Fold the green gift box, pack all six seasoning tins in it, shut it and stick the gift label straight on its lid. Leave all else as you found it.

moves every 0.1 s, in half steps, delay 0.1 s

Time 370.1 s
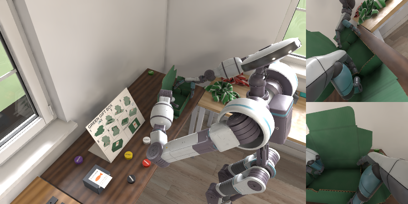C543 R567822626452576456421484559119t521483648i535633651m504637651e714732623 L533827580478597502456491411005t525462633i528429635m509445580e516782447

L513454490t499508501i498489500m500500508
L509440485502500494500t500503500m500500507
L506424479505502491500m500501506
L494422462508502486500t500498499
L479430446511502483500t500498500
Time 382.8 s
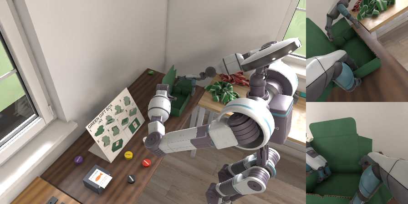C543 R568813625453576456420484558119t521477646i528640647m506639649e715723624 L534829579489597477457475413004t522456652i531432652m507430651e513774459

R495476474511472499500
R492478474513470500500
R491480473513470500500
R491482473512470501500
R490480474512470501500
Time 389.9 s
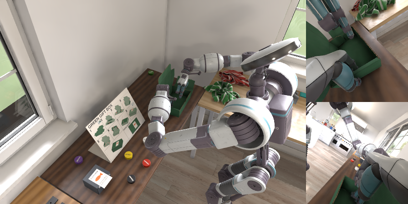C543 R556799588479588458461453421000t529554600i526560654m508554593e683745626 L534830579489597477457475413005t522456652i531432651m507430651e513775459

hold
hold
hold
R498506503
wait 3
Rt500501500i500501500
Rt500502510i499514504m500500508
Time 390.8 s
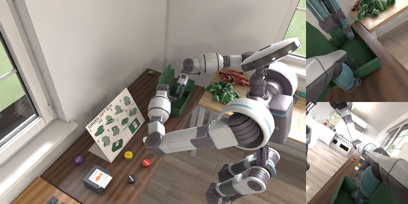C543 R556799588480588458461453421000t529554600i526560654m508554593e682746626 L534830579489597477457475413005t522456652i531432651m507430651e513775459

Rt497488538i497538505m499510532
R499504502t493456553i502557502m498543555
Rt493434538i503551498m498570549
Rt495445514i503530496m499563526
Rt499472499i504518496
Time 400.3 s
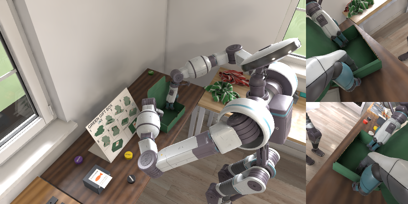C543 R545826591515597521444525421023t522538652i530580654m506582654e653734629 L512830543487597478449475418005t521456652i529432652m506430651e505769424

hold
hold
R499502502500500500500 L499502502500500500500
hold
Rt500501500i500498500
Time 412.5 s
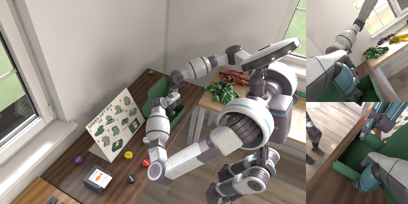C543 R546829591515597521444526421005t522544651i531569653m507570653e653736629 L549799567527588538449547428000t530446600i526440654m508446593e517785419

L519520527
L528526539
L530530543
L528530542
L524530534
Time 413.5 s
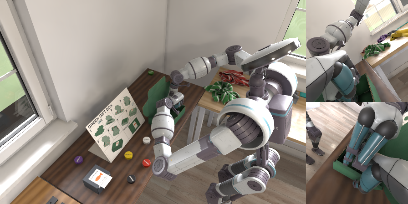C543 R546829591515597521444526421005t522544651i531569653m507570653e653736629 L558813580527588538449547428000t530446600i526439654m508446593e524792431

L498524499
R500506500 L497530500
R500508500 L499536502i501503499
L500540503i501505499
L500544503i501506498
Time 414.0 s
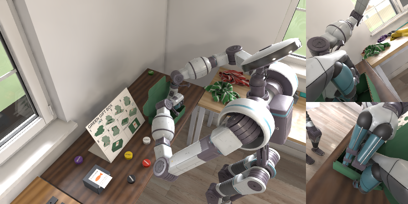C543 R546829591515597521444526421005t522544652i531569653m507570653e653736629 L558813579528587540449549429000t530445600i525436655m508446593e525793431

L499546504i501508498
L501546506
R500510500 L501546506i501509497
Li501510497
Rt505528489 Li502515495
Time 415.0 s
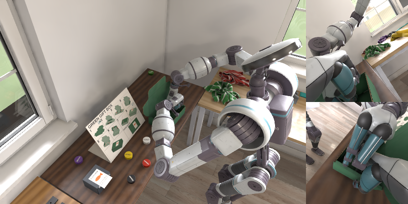C543 R546829591514597521444526421005t522544652i531568652m506570653e653736629 L558814579528587541450550429000t530446600i526438654m508446593e526794430

L500552503
R500512500 L500556503i502513495
L499558502
R502514501 L500560503
L499560504
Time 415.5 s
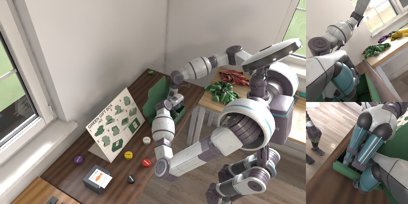C543 R546829591514597521444526421005t522544652i531568652m506570653e653736628 L558814579528586542450550430000t530446600i525438654m508446593e526794430

hold
Li502514495
hold
hold
Li503515494
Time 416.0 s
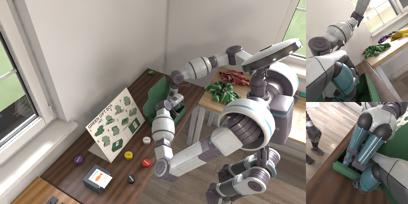C543 R546829591514597521444526421005t521544652i531568652m506570653e653736628 L558814579529586542450551430000t530446600i525437654m508446593e526794430

R500512500t504520493i499488495m500496498 Li503516494
R500506500t501506499i500496499m500499500 Li503517493
R500500500t500499500i500501500m500501500 Li503520491
R498496499 Li504521491
R498492499i500501500m500501500 Li503524490
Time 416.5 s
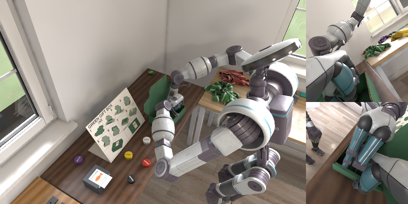C543 R546828591515597521444526421009t521541652i531569653m506571653e654736629 L558814580529586542451551430000t530445600i527433656m508446593e526794430

R497488500t501501499i500501500m500502500 Li502522491
R496486502t501499501i499506502m499501502 Li504520492
R495492504m499498502 Li502524490
Rt500499501 Li501525489
Rm500494500 Li502527488
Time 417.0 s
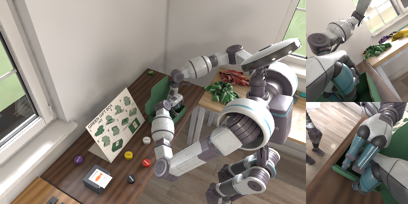C543 R546826590515597521444526421016t522537654i530575655m505571655e654735629 L558814580530586541451551429000t530445600i527434656m508446593e526794431

Rm500494500 Li504529487
Rt501511497i500495498m501497498 Li507529487
Rt502523493i500487495m501494495 Li506526488
R498512506t503532488i500480493m501490494e497496500 Li506525488
R498514503t503531488i500484494m501488494 Li506525488
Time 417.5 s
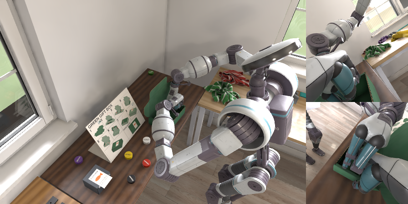C543 R546825590515597521444526421005t522543652i530568652m506569654e654734629 L558814580529586541450551429000t530445600i526440654m508446593e526794431

R498520503i499487495m501487494
R498526503
R499530504
R499534504i500487495m500490495
R498534506
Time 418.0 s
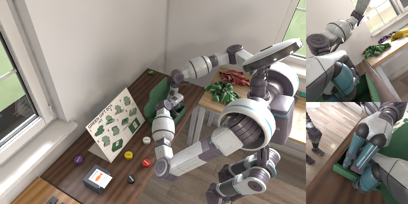C543 R546826590514597521444526421004t522542653i529566651m507568654e653734629 L558814580529586541450550429000t530446600i526440654m508446593e526794431

R499534507
Li506525488
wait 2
R500522503 L499534502i506525488
R500514500500500500500 L499510502
R500506500 L497482498e479480501
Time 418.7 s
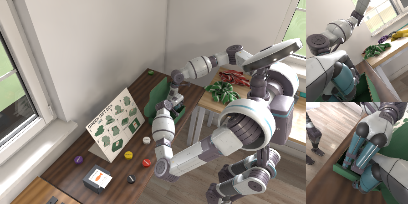C543 R546826590514597521444525421004t521541653i530565651m506566653e653735629 L558814579529587541450550429000t530446600i526440654m508446593e526794431

R500500500 L490458487e473472492
R492500504501494498500 L474440468i500501499e472466474
R485502506501488498500 L463452446i499494503e475468453
R489506504 L461466442i499493503
L468476453i499494503
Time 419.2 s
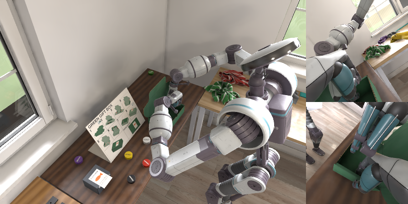C543 R544825591513597521448525419004t522542653i530566652m506567653e652734629 L553803573526588539449547428000t529447600i528450650m508446593e519787425

R500506500500500500500 L484488475i499497501
hold
hold
hold
L498506499
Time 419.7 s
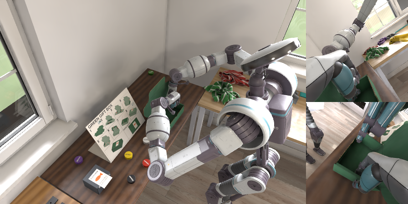C543 R543825591513597521448525418004t522542653i530566652m506567654e652735629 L549799567527588538449547428000t530446600i526440654m508446593e517784419

hold
R501508498 L500506497
R504510498 L500508497
R503510500
L500506500
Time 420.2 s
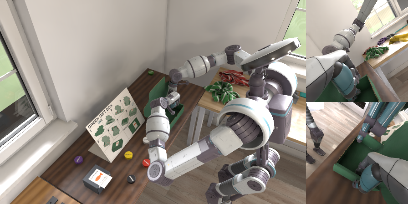C543 R543826591513597521448525418004t522542653i530566652m506567654e652735629 L549799567527588538449547428000t530446600i526440654m508446593e517784419

hold
R501506498
Lt500499500i500499500
Lt500499509i499490503m500500505
Lt498508533i498470505m499496524
Lt494536551i498447503m498471550
Lt493559542i503445498m497434553
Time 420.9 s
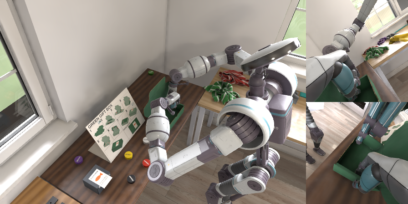C543 R543826591513597521448524418004t522542653i530566652m506567653e652735629 L549800567527588538449547428000t528448622i524423658m508445610e518785419

Lt495558519i505462496m499437534
Lt498534501i505478495m500456510
Lt499515497i503488497m500480500
hold
hold
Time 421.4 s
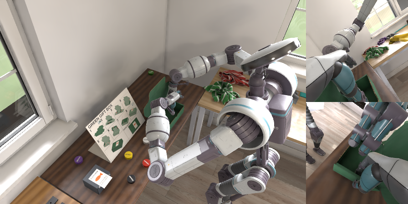C543 R543826591513597521448524418004t522542653i530566652m506567653e652735629 L549800567527588538449547428119t522512652i529372654m506372655e518785419

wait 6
Ri499488494m500490495
hold
Rt502521493i500492497m500493497 L493502492498498499500t500492501i500502500m500503500
R501504498t501505499i501498500m501498500 L475504473493490499500t500489501i500505501m500506500
R501502498500500500500t501500500i501500500m501500500 L457506451487482500500t500487501i500508501m500509500
Rt500499500i500501500m501501500 L443508436484478501500t500489500i500509500m500511500
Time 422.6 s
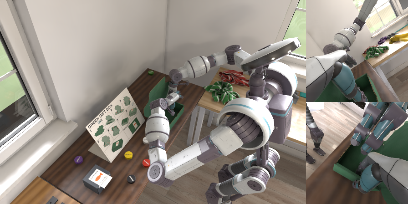C543 R544826591513597521448524418005t521541653i530566652m506567654e652735629 L547800564526589537452545425113t522507653i530373654m506373654e517784416

L437508428483476499500t500489500i500510500m500511500
Rt500500499i500502500m500502500 L435508427481474498500i500510500m500511500
R500498500499500502500t500498499i500504500m500505499 L435510430480474500500t500493500i500510500m500511500
R502482501492500504500t500494499i500512501m500511500 L435510430480474500500t500494500i500511500m500505500
R502464504487500507500t500491500i500516502m500514501 L435510427480474500500i500505500m500505500
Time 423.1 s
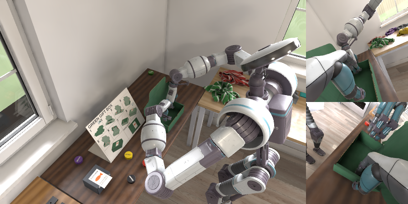C543 R544825590512597520448523418013t521538653i530570652m506571653e653735629 L528803543518595526473530408079t522490653i530391655m506392654e514772393

R502456504483500509500t500490500i500516502m499514501e531490506 L435510427482474501500t499500500i500501500m500501500
R504454501484500511500t500490501i500514502m499512501e529488508 L437508428482474501500t500493500i500503500m500503500
R506442499491500505500t500490500i500512501m500512500e525480507 L434510429480474500500t500499500i500502500e495450448
R512438507t500490500i500512500m500511500e524474508 L434512429480474500500t500497500i500502500
R520444536500504503500t500489500i500512500m500511500e537472508 L434508431482476501500t500503500m500502500
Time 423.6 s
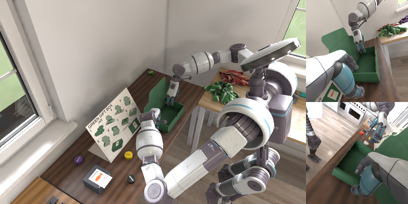C543 R545814590505599509447510416047t521524653i530592655m506591654e660732630 L512805525514598514495515401069t521485653i530397655m506395654e514762380

R530466566500508503500t500491500i500509500m500509500e552480508 L442512438482478501500t500502500
R536484588501508506500i500504500e558486504 L455506453484482501500m500501500
R535496598501508506500e556492503 L472504468490488500500
R533502601501510506500e553494500 L485502483494494501500
R525502598501510506500e538496499
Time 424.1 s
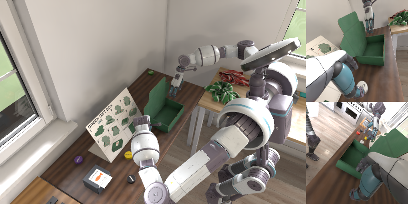C543 R552805609501600509442508419070t521513653i530604654m506603654e673727632 L498807509513599503514501401070t521487653i530397655m506397654e514753371

R503498601502510507500e516496499
R478502597502510507500e487504500
R454502589502510507500e462508501
R436502580504510505500e443510499 L499502502
R429500576505510506500e432512496
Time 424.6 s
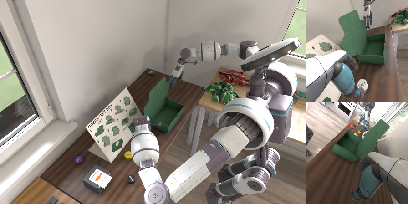C543 R548805637495599510434504425071t521513653i530603654m506603654e671728632 L498807509512599502515500401070t521487653i530397655m506397654e514752370

R429500576505510506500e429512493
R430500577504510508500e425510493
R429502576504510508500e420510489
R430502575505510506500e417510486
R436500567505508506500e419508483
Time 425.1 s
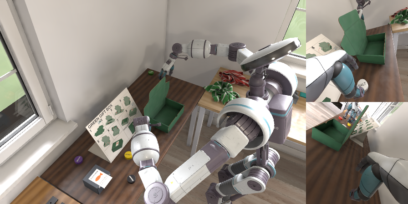C543 R529805658490599512427501432071t521513653i530603654m506603654e649731629 L498807509512599502514500401070t521487653i530397655m506397654e514752371

R448500551504508505500e432506483
R462496536e451500485
R482500517504502501500
R495502504
hold
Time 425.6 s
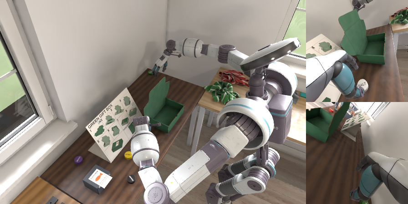C543 R519805668488598513424500435071t521513653i530603654m506603654e638732626 L498807509512599502514500401070t521487653i530397655m506397654e514753371

hold
hold
hold
R499498502 L500498500
R497496500 L502496501
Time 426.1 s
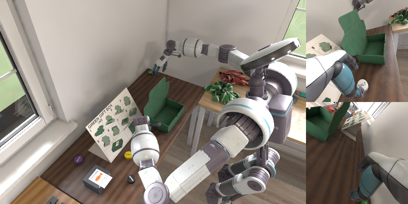C543 R519805669488598515424501435071t521513653i530603654m506603654e638732626 L498807509512599502514500401070t521487653i530397655m506397654e514752371

R497496500
hold
hold
L499502502
L496518502
L496538502
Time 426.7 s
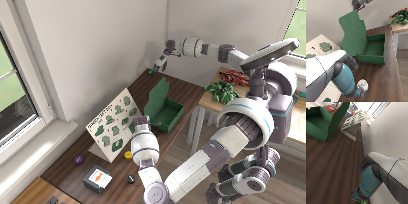C543 R518804669488598515424501435071t521513653i530603654m506603654e638732626 L498807509512599502514500401070t521487653i530397655m506397654e514753371

L496556502
L493564502
L493564502
L496562502t500498500i500502500m500502500
L497552500t500495500i500505500m500505500
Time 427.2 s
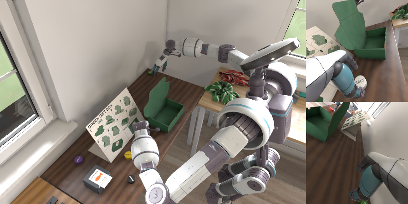C543 R518804669488598515424501435071t521513653i530603654m506603654e638732626 L496821510513599502514500401070t521487653i530397655m506397654e516758373

L500538500t500495500
L501520498t500495500i500505500m500505500
Lt500496500i500505500m500505500
L500500500t500496500i500505500m500505500
Lt500496500i500505500m500505500
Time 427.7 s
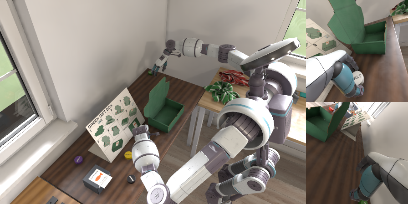C543 R518804669488598515424501435071t521513653i530603654m506603654e638732626 L496829510512599502514500401056t522480653i530405655m506404654e518762374

Li500505500m500505500
Lt500496500i500505500m500505500
Lt500496500i500505500m500505500
Lt500501500i501500500m500505500
Lt500494499i500504499m500501499
Lt501486498i500508498m500502499
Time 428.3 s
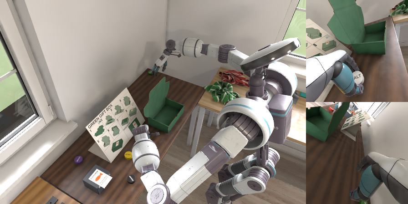C543 R518804669488598515424501435071t521513653i530603654m506603654e638732626 L496830510512599502514500401046t522477653i530411654m506411654e518762374

Lt501479496i500512497m500504498
Lt501481497
Lt501481497i499513498m500507499
hold
hold
Li500513497
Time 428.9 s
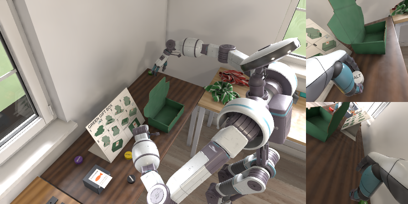C543 R518804669488598515424501435071t521513653i530603654m506603654e638732626 L496829510512599502514500401044t521475653i530412655m506411655e518762374

L500488500
L498464499
L500438503
L507422508
L522424524
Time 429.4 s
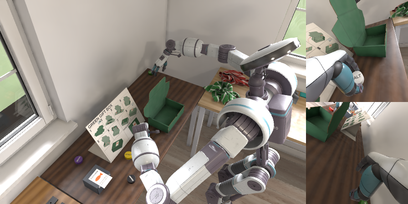C543 R518804669488598515424501435071t521513653i530603654m506603654e637732626 L496820510512599502514500401044t521476653i530412655m506412655e516758373

L538438549
L553464569498502499500
L563482579e485538572
L566492581500502500500
L566494581
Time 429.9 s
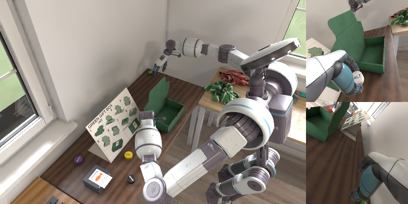C543 R518804669488598515424501435071t521513653i530603654m506603654e637732626 L507809524513599502514500401044t521476653i530412655m506412655e512763384

L566496581500502500500
L565494583
L568496583502502501500
L568496583502502501500
L566494581
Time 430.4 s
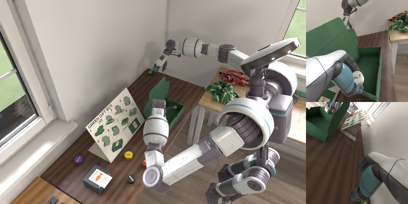C543 R518804669488598515424501435071t521513653i530603654m506603654e637732626 L527808548512599502512500401044t521476653i530412655m506412655e513778413

L564494580500502500500
L566498581
L564502580502502501500e516520593
L554522564
L532550540
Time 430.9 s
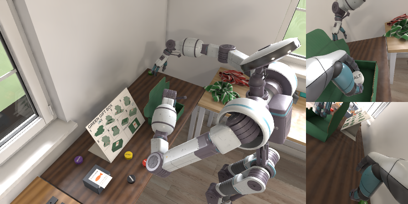C543 R518804669488598515424501435071t521513653i530603654m506603654e637732626 L544808570512599501511500401044t521476653i530412655m506412655e517784437

L515572517500500500500
L505578504t503481496i499512497
L501570498
L500558497
L500540500502500501500t500490499i500506499m500503499
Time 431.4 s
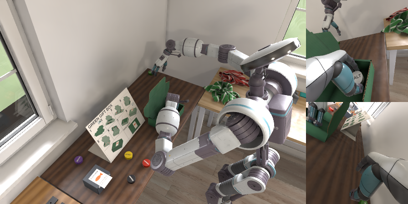C543 R518804669488598515424501435071t521513653i530603654m506603654e637732626 L547824574512599501511499401044t522476653i530412655m506412655e522790437

Lt499500500i500501500m501500500
Lt499501500i501500500m500499500
Li500499500m500499500
Lt499500500i500499500m500499500
Lt500501500i500499500m500498500
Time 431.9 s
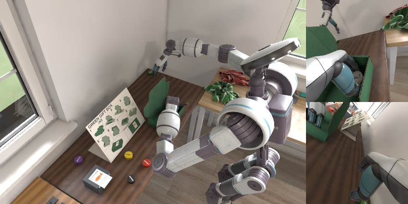C543 R518804669488598515424501435071t521513653i530603654m506603654e637732626 L547829574512599501511500401047t521478653i530410655m506411654e524792436

Lt500502500i500498500m500497501
Lm500496501
hold
Lt500499500m500496501
L500488500m500496501
L500464500
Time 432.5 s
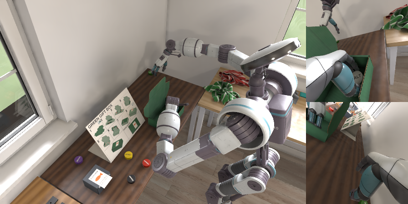C543 R518804669488598515424501435071t521513653i530603654m506603654e637732626 L547829574512599501511500401051t521479653i530408655m506409655e524792436

L499434502t500499500i500499500
L497412500t500498500m500501499e471468518
L491412483t500502500i500496500m500498499
L477430452498498499500t500506500i500493500m500494500
L465460425500496497500t500509500i500490500m500491500
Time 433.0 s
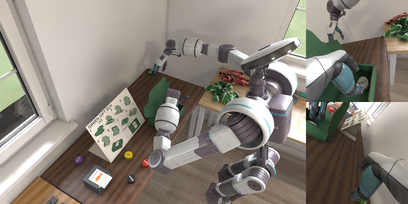C543 R518804669488598515424500435071t521513653i530603654m506603654e637731626 L546810571511599502511500401053t521479653i530406655m506405654e518786437

L455482407500494497500m500493500
L453498401500494497500
L453502401500494497500
L453502403500496497500
L452502402500496497500
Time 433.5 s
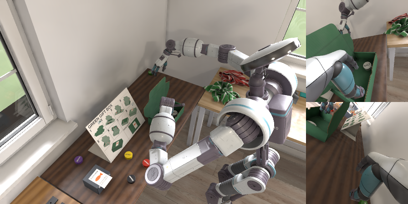C543 R518804669488598515424501435071t521513653i530603654m506603654e637732626 L534806546513599503516501401069t521487653i530397655m506397655e515780411

L453502401500494497500
L453502401498494496500e502440390
L453502401498494496500e503430391
L452502402500494497500
L453502403500494497500
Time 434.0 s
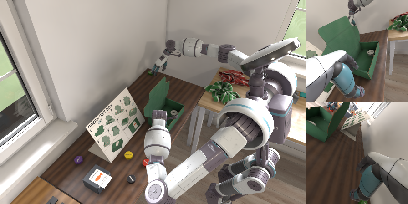C543 R518804669488598515424501435071t521513653i530603654m506603654e638732626 L520806517515599504522501402069t521487653i530397655m506397655e516761375

L455502402500494497500
L453502401500494497500
L453502401500494497500
L453502401500494497500
L450500401500494497500
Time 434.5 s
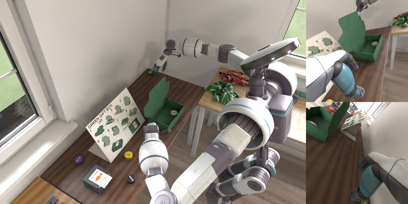C543 R518804669488598515424500435071t521513653i530603654m506603654e638732626 L509807492516599505526500403070t521487653i530397655m506397655e520740355

L452502402
L455502405500494500500
L459502415498494499500
L467500434500496497500
L481500460
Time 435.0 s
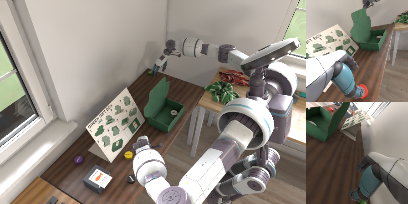C543 R518804669488598515424500435071t521513653i530603654m506603654e637732626 L498807468517598506530500405070t521487653i530397655m506397655e526709342

L491502483
hold
hold
hold
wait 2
L503498500
